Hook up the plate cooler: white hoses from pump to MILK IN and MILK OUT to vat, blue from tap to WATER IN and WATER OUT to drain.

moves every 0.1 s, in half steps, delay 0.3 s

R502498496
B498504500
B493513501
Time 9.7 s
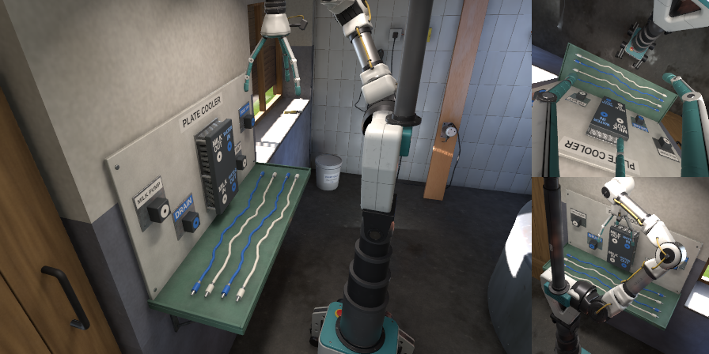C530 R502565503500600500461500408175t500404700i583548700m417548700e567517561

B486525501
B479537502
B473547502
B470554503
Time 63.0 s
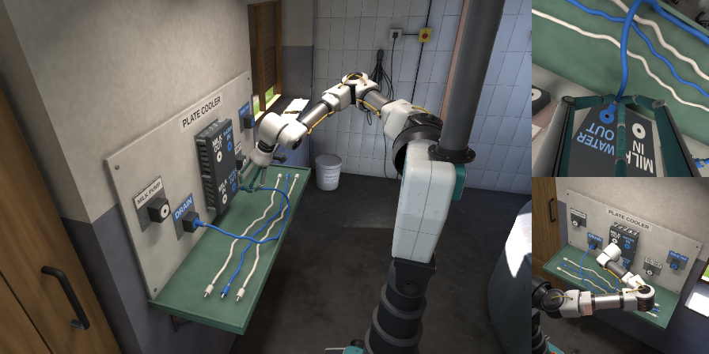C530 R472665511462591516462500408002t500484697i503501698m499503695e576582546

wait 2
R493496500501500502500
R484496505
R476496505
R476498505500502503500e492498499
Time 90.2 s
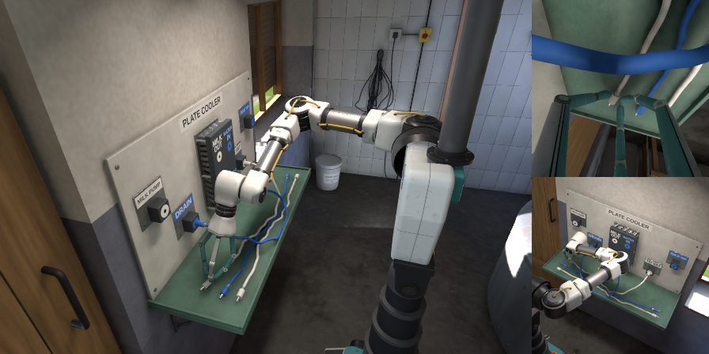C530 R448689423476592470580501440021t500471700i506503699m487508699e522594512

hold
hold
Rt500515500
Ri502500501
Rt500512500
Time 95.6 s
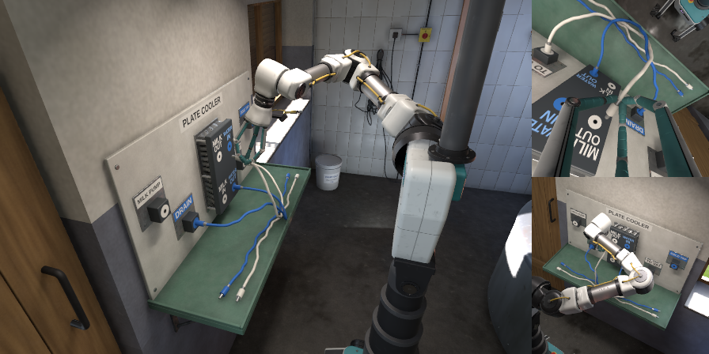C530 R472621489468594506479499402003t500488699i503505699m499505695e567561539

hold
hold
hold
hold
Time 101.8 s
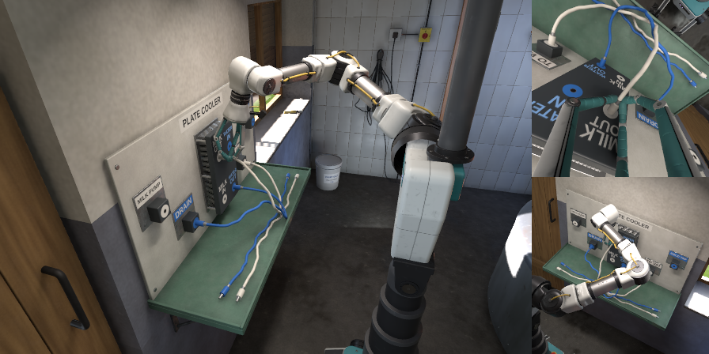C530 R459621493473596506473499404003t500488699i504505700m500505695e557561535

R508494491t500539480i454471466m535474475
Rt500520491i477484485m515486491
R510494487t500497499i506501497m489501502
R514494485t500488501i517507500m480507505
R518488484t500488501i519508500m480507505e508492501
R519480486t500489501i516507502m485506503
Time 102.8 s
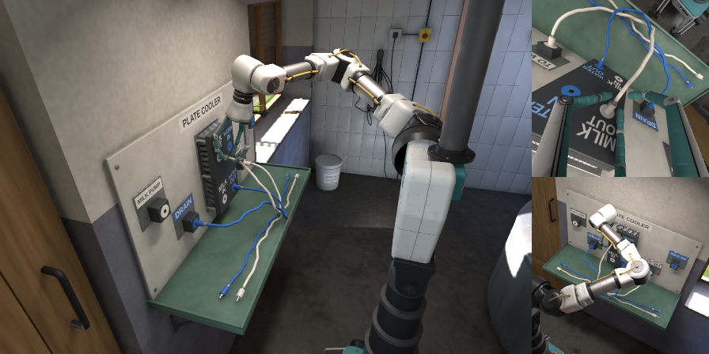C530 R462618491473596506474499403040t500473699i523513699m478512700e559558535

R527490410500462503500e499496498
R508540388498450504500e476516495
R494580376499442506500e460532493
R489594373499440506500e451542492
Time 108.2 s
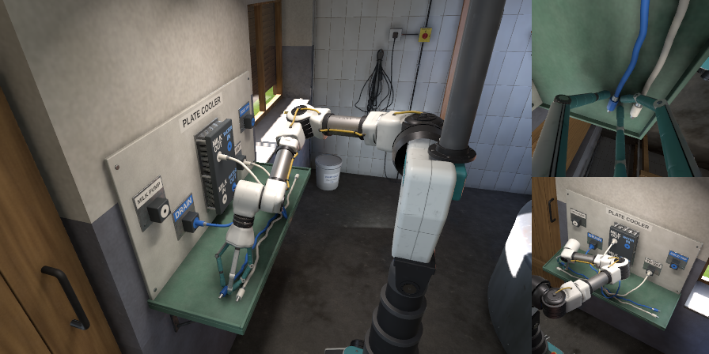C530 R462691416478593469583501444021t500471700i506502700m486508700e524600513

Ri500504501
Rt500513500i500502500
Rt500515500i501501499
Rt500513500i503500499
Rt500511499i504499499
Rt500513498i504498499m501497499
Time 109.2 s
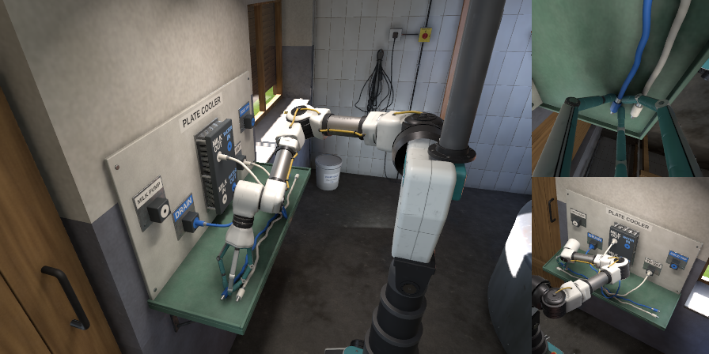C530 R462691416478592469583501444014t500486701i507506699m486511700e524600513

hold
hold
hold
Ri478486489m521489491
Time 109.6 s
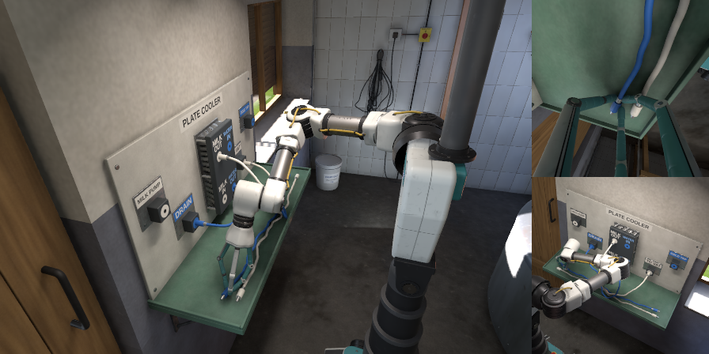C530 R462691416478592469583501444013t500486700i506505701m485509700e524600513

Rt500533485i460475474m540478478
Rt500545476i446467458m553469464
Rm541471470
Rt500541480i453469464m537473474
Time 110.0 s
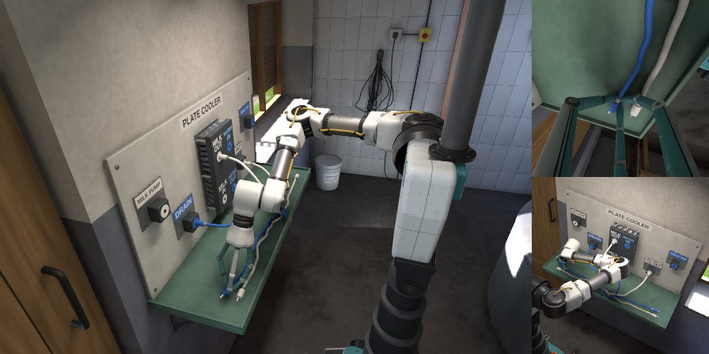C530 R462691416478593469583501444008t500485700i503504701m492508698e524600513

Rt500533485i461474473m529478481
Rt500531486i463475475m527479483
hold
hold
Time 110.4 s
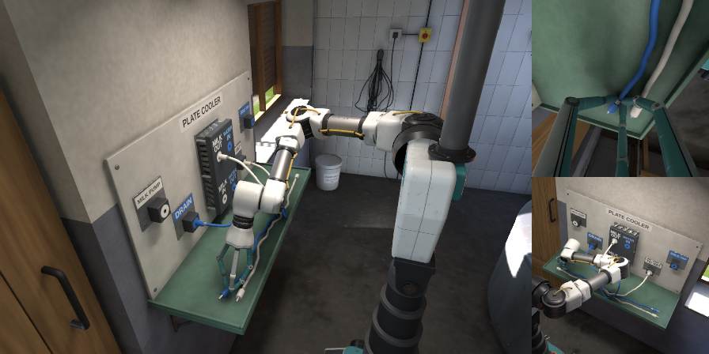C530 R462691416478593469583501444003t500487699i501504700m498507696e524600513

R504472499
R510446500500504500500
R516416505502518499500e510446520
R523406510500534497500
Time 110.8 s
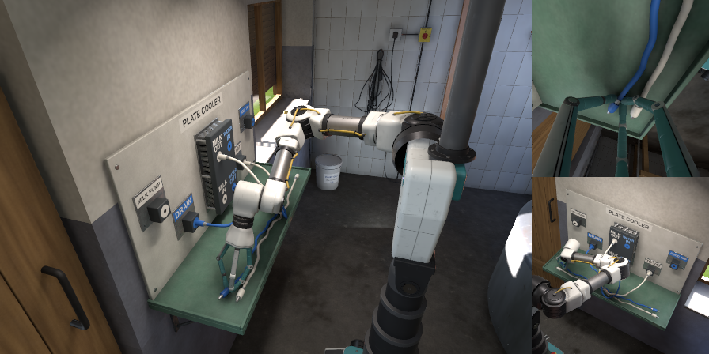C530 R462691416478593469583501444004t500486699i502504700m498507696e524600513

R523408518502552496500
R524416522504564495500
R525422526502570493500
R524424535502572493500t500534485i460474473m529478482
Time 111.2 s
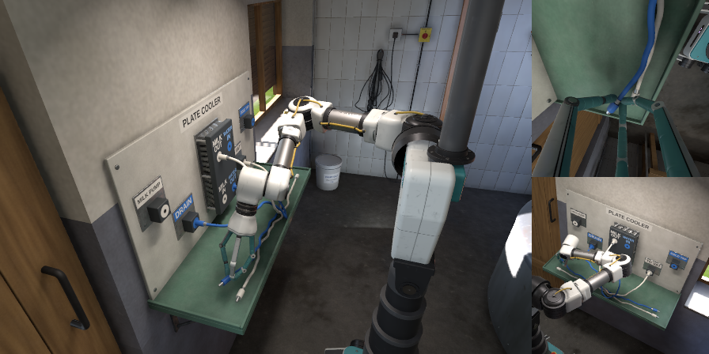C530 R464676418474593473573501431004t500486699i502504700m498507695e526591516

R524416552501572494500t500538482i456471468m534475478
R527410570502572496500t500542479i452469462m538472473
R530404590500566497500t500544478i450468460m540471471e554438545
R532402606502558499500e571434554
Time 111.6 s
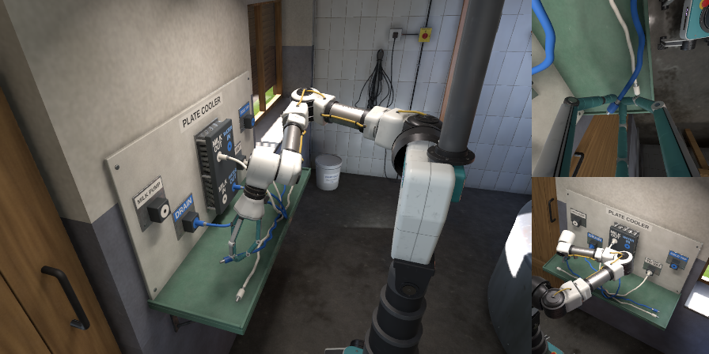C530 R468663425469594486539499408004t500486699i502504700m498507695e527584518

R534400617502546499500t500543478
R538402619502536499500t500537482i457471468m534475477
R539400621502528499500
R540402620502522499500
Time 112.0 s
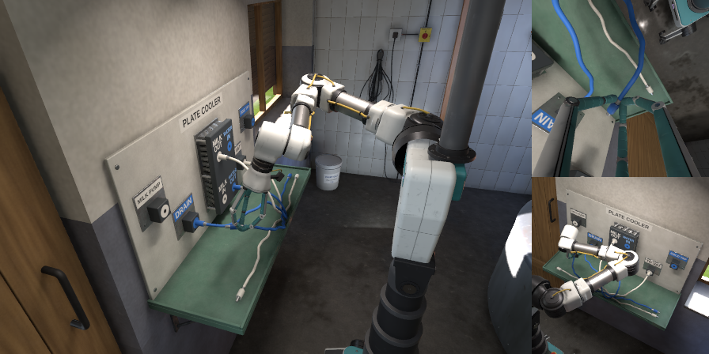C530 R474645446466594499502499400003t500487698i501504699m498507696e538573526

R542404621502516499500m534475477
R541408624502512499500e621480551
R539416628502510499500e623490547
R537428635502508499500e621502541
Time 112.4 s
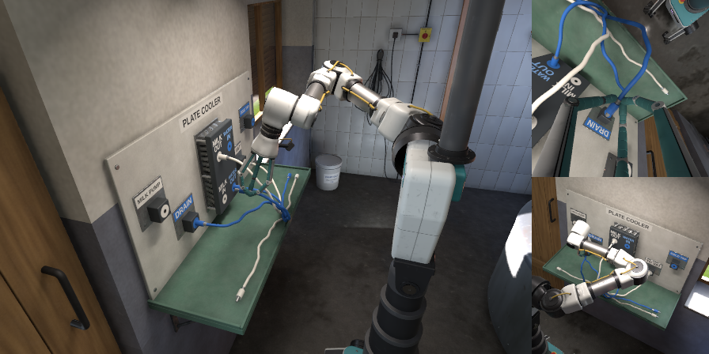C530 R480630464466594503490499401003t500487698i501504700m498507696e557567537

R527458642502506499500m535474476e611526537
R514486645502506499500t500537483e597540532
R485510629502508499500e561536521
R458516604502510499500
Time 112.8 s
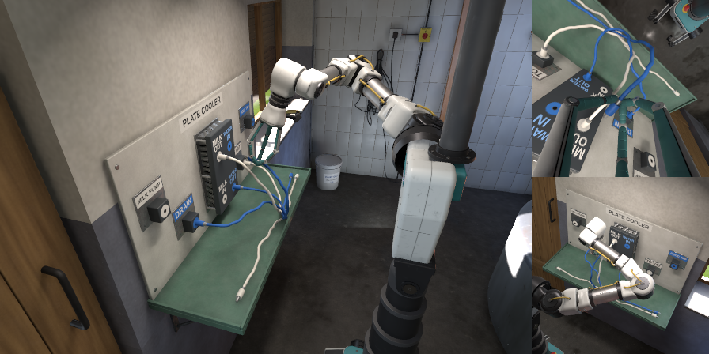C530 R486618488467594504485499401003t500488698i499505699m498507696e577567544

R443512568502510499500
R445508539502510499500t500537482i457470467m536474475
R463502518t500538482i457469467m537473474
R484498505t500542479i453467462m541471470
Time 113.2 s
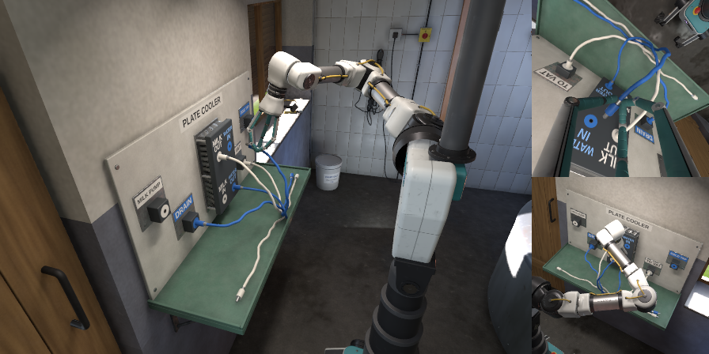C530 R480621509468594506479499402003t500488698i499505699m498507696e582571546

hold
R502496496501500502500
hold
hold
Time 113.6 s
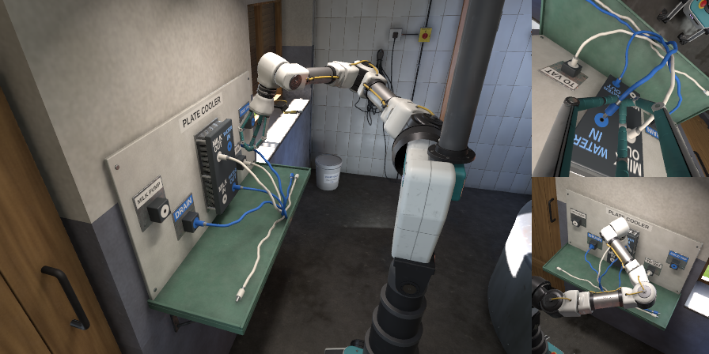C530 R476621510468594507477500403003t500488698i499505699m498507696e579571545

R494500499498496494500
R487500502496494488500
R478500504494492482500
R475502504494492479500
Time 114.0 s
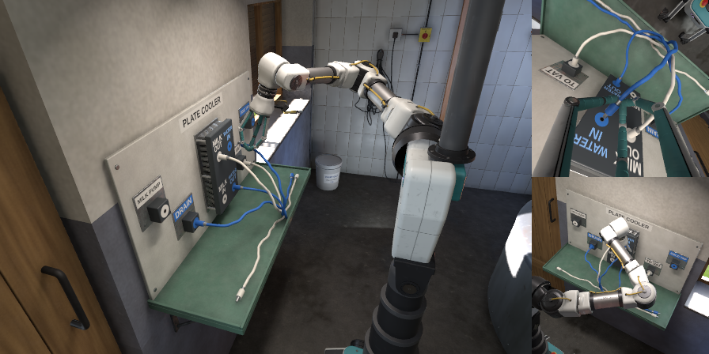C530 R476621510468595507477500403003t500488698i499505699m498507696e579571545

R478500501496492481500
R484500502495492484500
hold
R497498500499498496500
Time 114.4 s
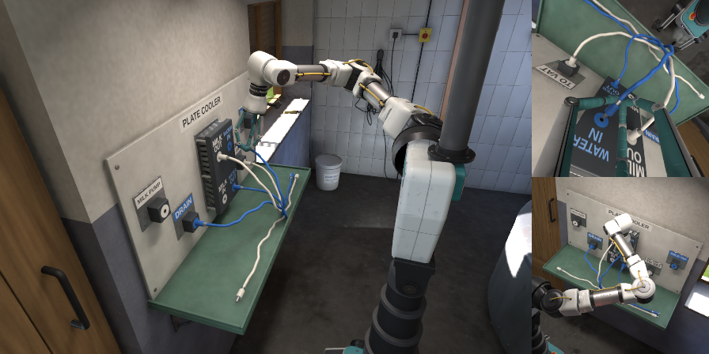C530 R473622511480598502482498402003t500488698i499505699m498507696e571570543

hold
hold
R491498502499496496500
R482500506498494491500
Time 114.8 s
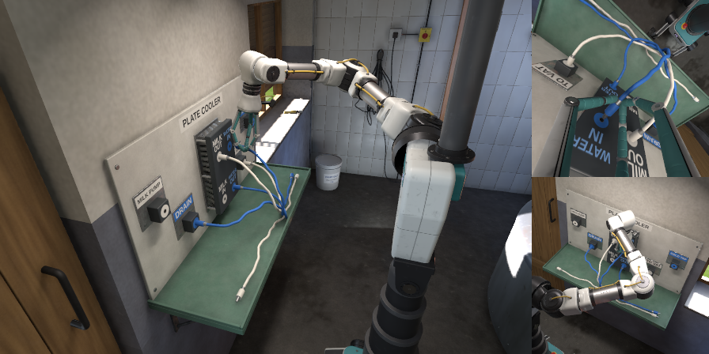C530 R472622512483598501484498401003t500488698i499505699m498507696e569569542

R474500509
R475500506
R484496502e488496494
Re496498498
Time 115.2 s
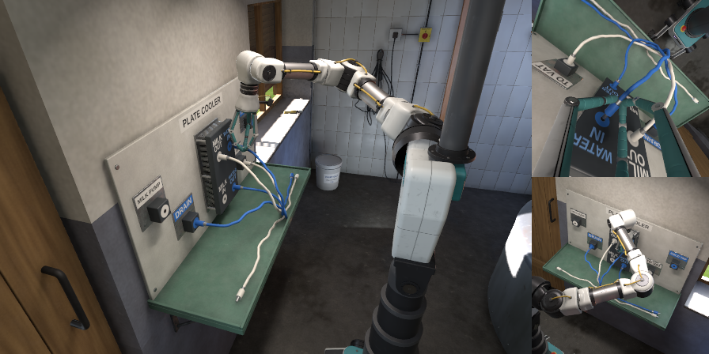C530 R469623513487599499486498401003t500488698i499505699m498507696e565569541

hold
hold
R494496499
R509496496
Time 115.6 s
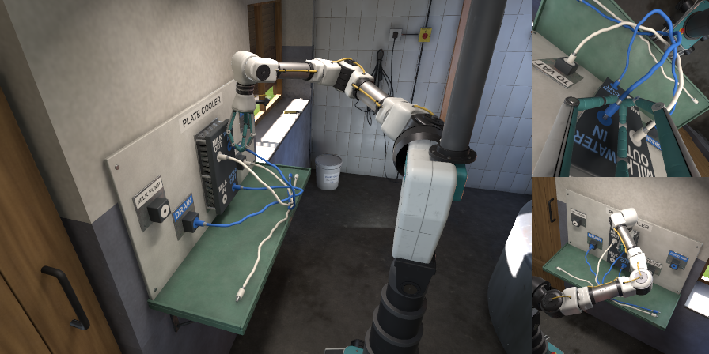C530 R469623513487599499486498401003t500488698i499505699m498507696e563569540

R523496490
R526496491
R521496492500498500500
hold
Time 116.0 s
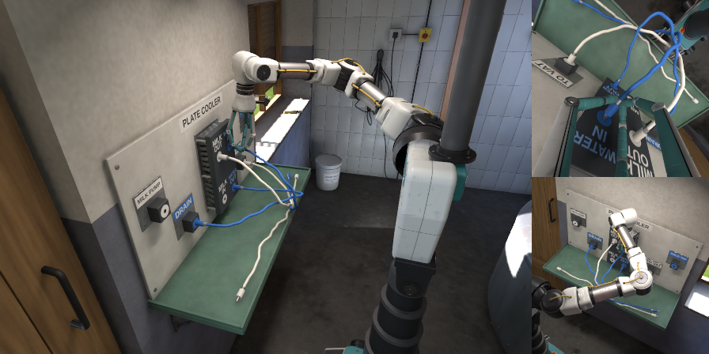C530 R469623513487599500486498401003t500488698i499505699m497507696e565569541

hold
hold
R493498498
R483500498500498500500
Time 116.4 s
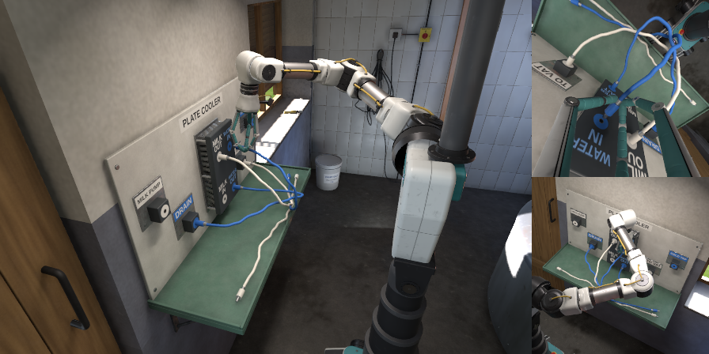C530 R472623512487599499487498401003t500488698i499505699m497507696e567569541

R476502498
R476502501
R484498502
Re496498498
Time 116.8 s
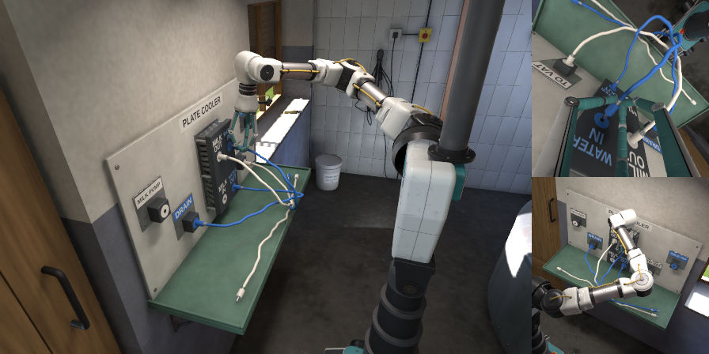C530 R470623512487599499487497401003t500488698i499505699m497507697e565569541

hold
R492498499500500500500
R492496499
hold
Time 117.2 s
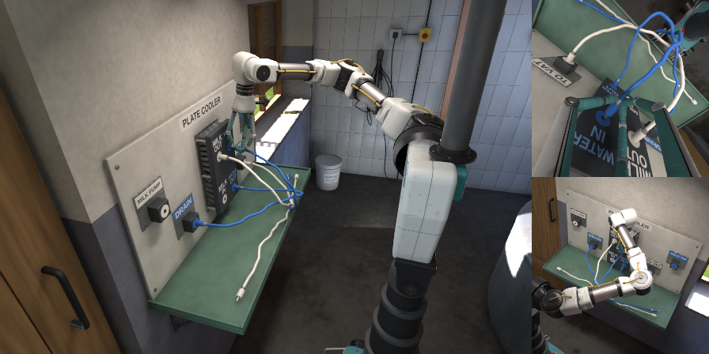C530 R469623513487599499487497401003t500488698i499505699m497507696e563569540

hold
R499492496502500506500
R499490496504500512500
R502486496505500516500
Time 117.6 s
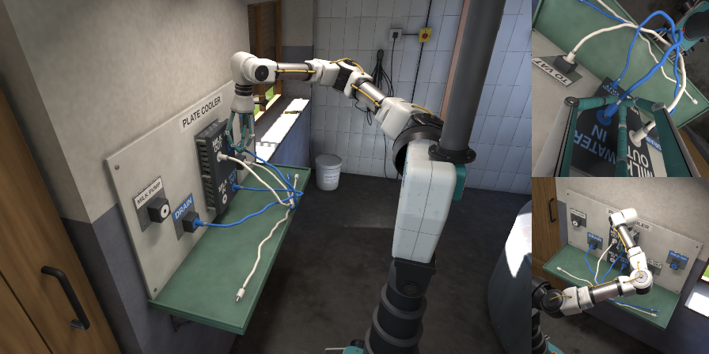C530 R468623513487599499487497401003t500488698i499505699m497507697e563569540

R502484496506498518500
hold
R499490496m542471469
hold
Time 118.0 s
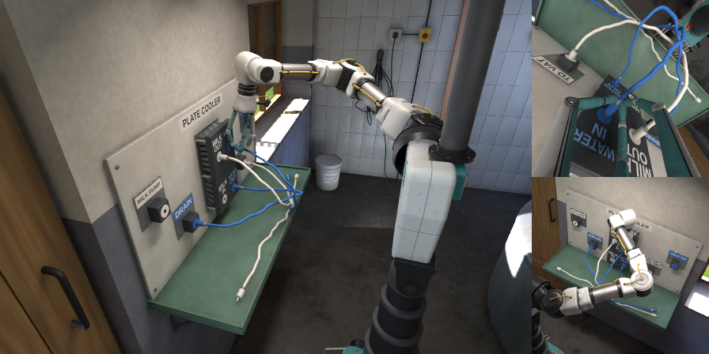C530 R468622513480598501487499401003t500488698i499505699m497507697e567569542

hold
R493494498m542471469
R487492500i452467461
R481492502
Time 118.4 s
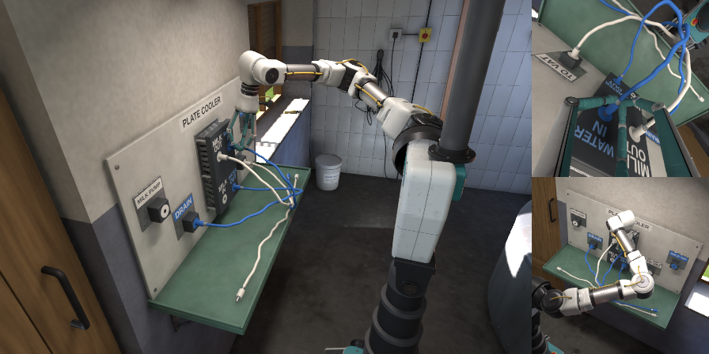C530 R468622513478598502487499401004t500488698i499505699m497507697e568570542

R478492501
R478494501
R475494504
R471494505
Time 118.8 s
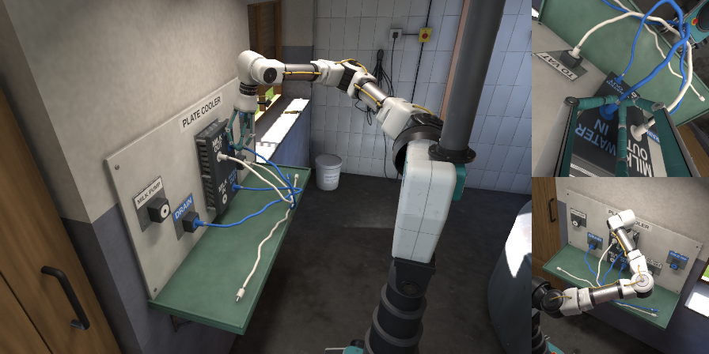C530 R466621513478598502487499401004t500488698i500505699m496507696e566570541

R470496503
R472494503
hold
hold
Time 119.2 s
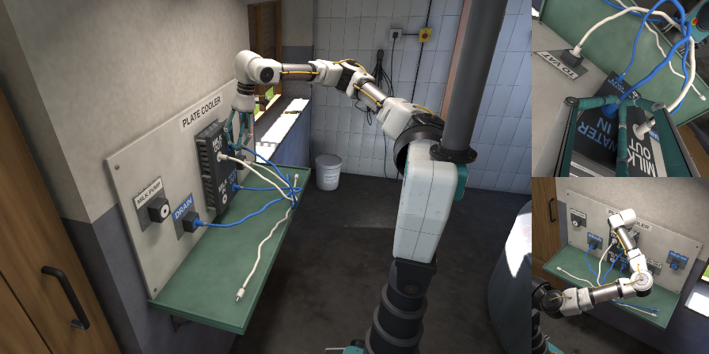C530 R465621514479598502487499401004t500488698i500505699m496508696e564570541

hold
R487494500e516496505
R499496496
R508496494
R514496492
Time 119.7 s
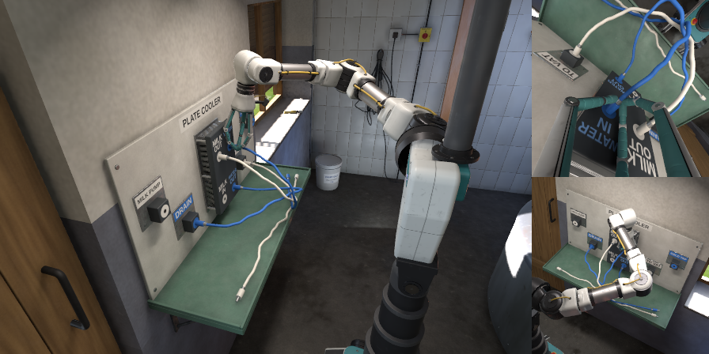C530 R465621514479598502487499401004t500488698i500505699m497508696e564569540

R516496491
hold
hold
hold
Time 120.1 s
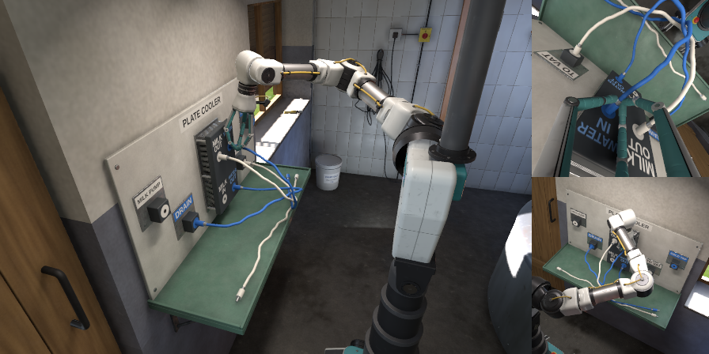C530 R466621514478597502487500401004t500488698i500505700m496507696e567569541

R511496492500500500500t500538482i457470466m538474474
Rt500519492i480484485m518485490
R513496488t500497500i510501498m493500501
R516496485t500488502i521508500m484506504
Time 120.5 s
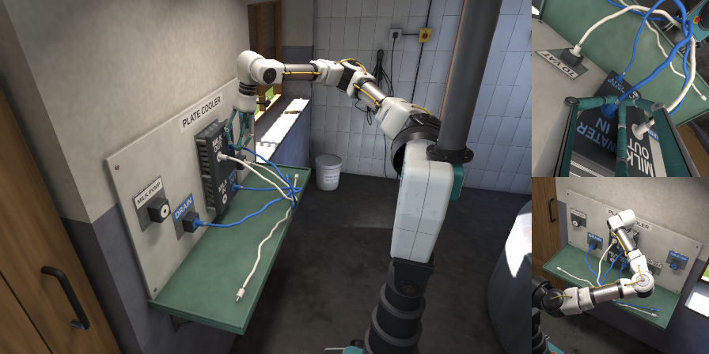C530 R466621514477597502488500401003t500488698i500505700m496507696e568569542

R521490484t500488502i525509500m485506504
R520480487t500490501i523508501
R520464490t500498500i506503500
R527448492500502500500i498500501
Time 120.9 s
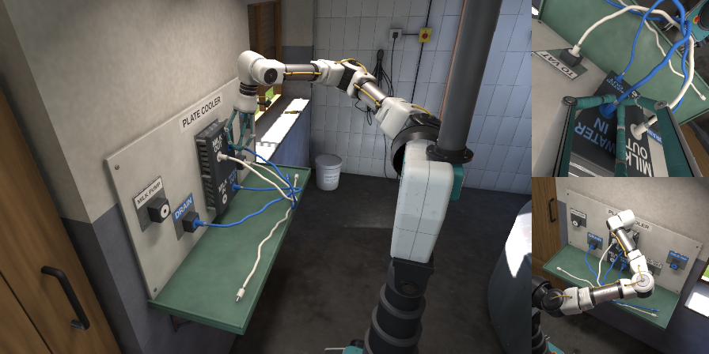C530 R467621512477597502487500401022t500480699i512508699m486509699e568569542

R544436502500510500500t500502500
R562440516503522500500
R573480543504538502500i499499500e569500518
R575528566507554502500
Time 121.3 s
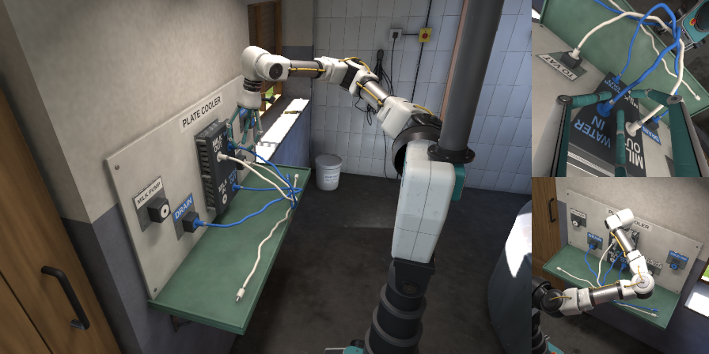C530 R472614511477597503486499401037t500475700i522513700m480512700e571567542

R574568582507564502500
R571582587508568504500
R569588588508568504500
R569590588508568504500
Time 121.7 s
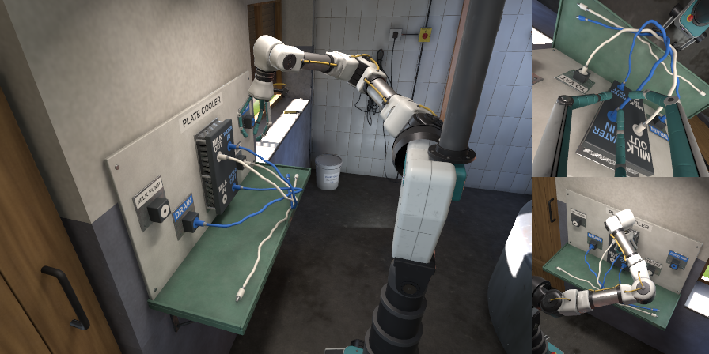C530 R483613520477597510464502407036t500475700i522512700m479512700e583569546

R569592588508568504500
R569594588508568504500
R569596588508568504500e561540504
R569596588508568504500
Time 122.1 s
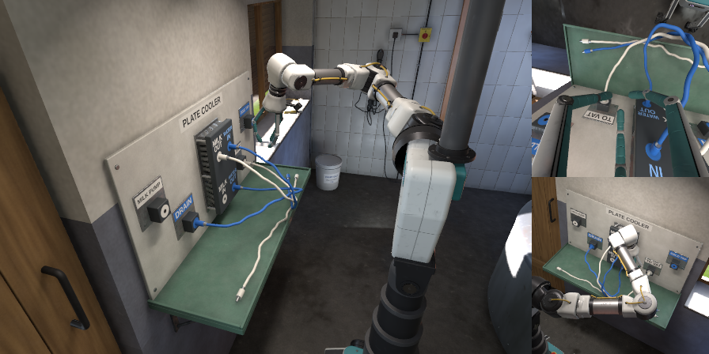C530 R496631538482595524427504432036t500475700i522512700m479512700e595578549

R566596588508566504500
R566598588508566504500
R565602586508564504500
R560604583508562504500
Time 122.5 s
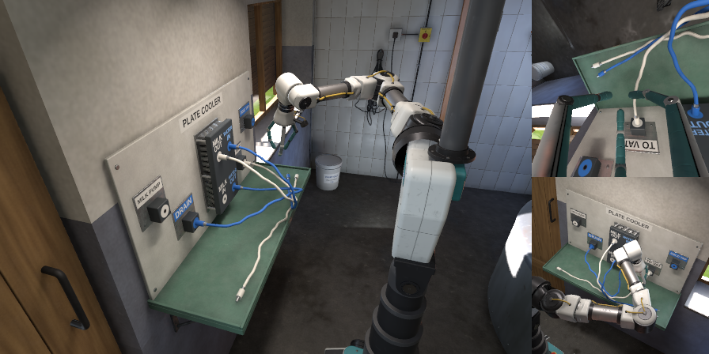C530 R507645553490594532408504461036t500475700i522512700m479512700e604584549

R546606568507550502500
R532604549505536504500
R515590526504520502500
R506572511e488510501
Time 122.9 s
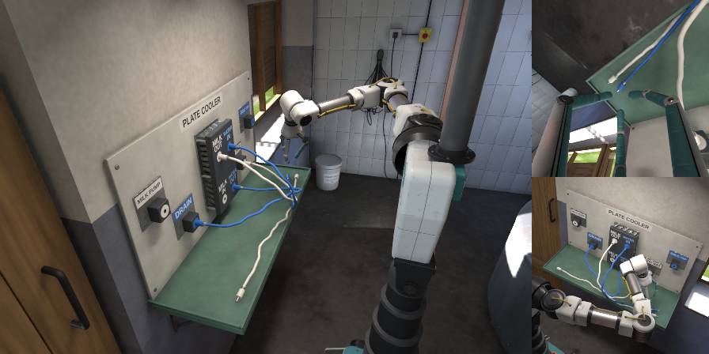C530 R519666569503593538400503502036t500475700i522512700m479512700e608590549

R500542503
R499518498
hold
hold
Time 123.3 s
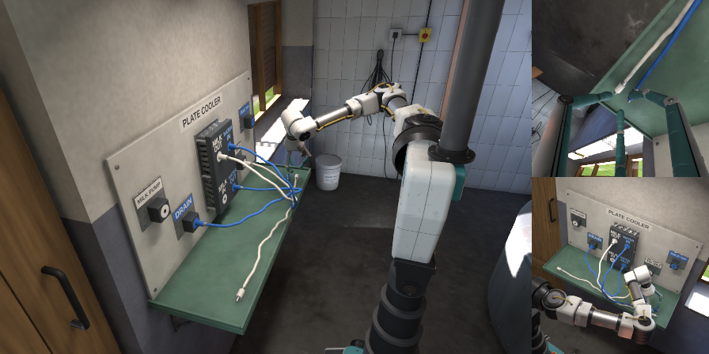C530 R521679573506592539401502511036t500475700i522512700m479512700e606592549

hold
hold
hold
hold
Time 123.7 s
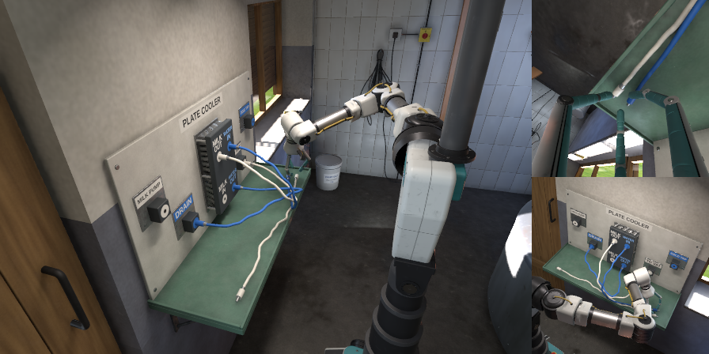C530 R521680573506592539401502511036t500475700i522512700m479512700e606592549

hold
Rt500496500i486492500m507495500
hold
Ri486492500
Ri494497499
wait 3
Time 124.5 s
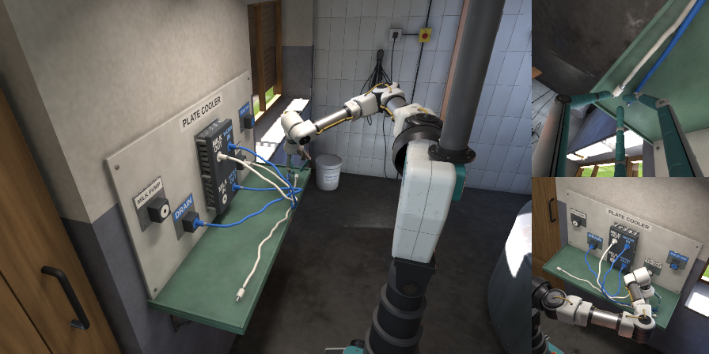C530 R521680573506592539401502511022t500472700i507504700m486508700e606592549

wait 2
R499506496500508500500
R495518494500514500500
R492534493500520500500
R492544493502522499500
R494546495503516500500
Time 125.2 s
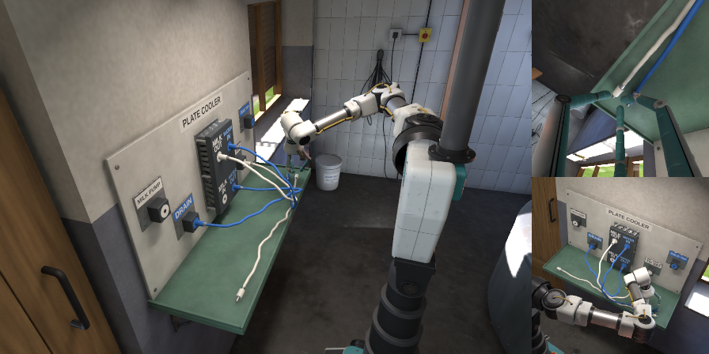C530 R521681573507592539401502514021t500472700i506503699m486507700e605592549

R498540497501510502500
R500526497
hold
R500502497500500500500
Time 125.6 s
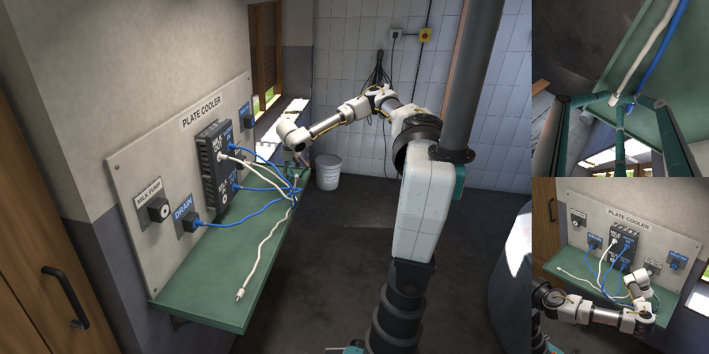C530 R520689573511592538403502524021t500472700i506503699m486507700e599594550

hold
hold
hold
hold
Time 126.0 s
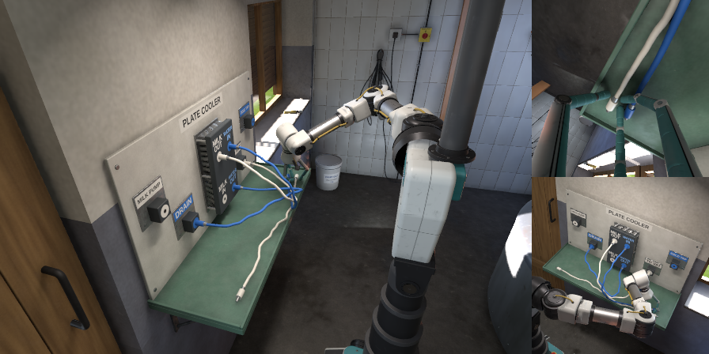C530 R520691573511592538403502525021t500472700i506503699m486507700e599595550

hold
R500498497
hold
hold
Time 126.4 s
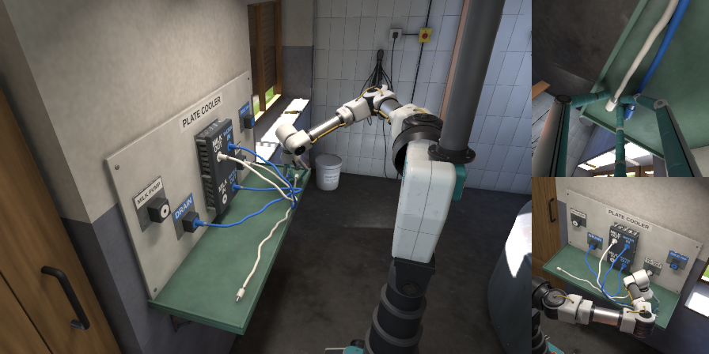C530 R520691573511592538403502525021t500472700i506503699m486507700e599595550

Ri500500501
hold
R503500498i501500502
hold
Ri503501501
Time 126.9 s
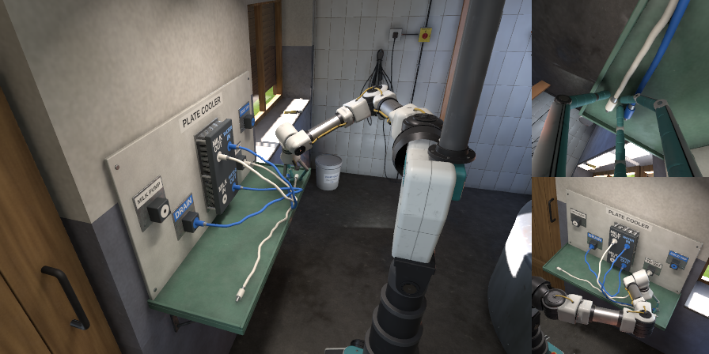C530 R520691573511592538403502525020t500472700i505503699m486507700e599595550

Ri504502501
R502500499i506502501
Ri507502501
Ri508502501
